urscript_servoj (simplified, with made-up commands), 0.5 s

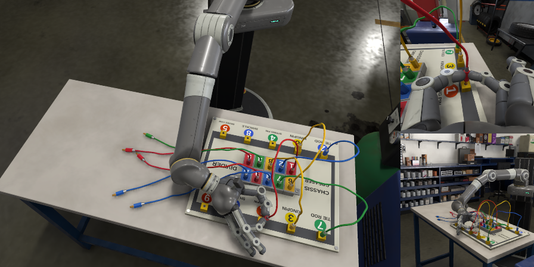R joints 34 82 7 49 53 81 -62, 845 -159 62, 62 73 -30, 77 -64 2, 4, tips 0 -16 158, 30 95 177, 0 12 160, -30 94 176. Torso joints 810. Base. Camera 1084 -405 919, -55 12 -83, 22 98 0
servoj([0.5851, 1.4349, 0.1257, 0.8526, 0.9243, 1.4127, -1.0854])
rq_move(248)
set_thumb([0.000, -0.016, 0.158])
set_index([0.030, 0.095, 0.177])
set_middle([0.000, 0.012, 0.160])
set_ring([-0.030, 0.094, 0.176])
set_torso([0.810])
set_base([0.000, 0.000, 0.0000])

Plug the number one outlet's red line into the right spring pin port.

servoj([0.5972, 1.4460, 0.1238, 0.8461, 0.9144, 1.4249, -1.0951])
rq_move(255)
set_thumb([0.000, -0.001, 0.149])
set_middle([0.000, -0.014, 0.141])
set_base([0.000, 0.000, 0.0001])
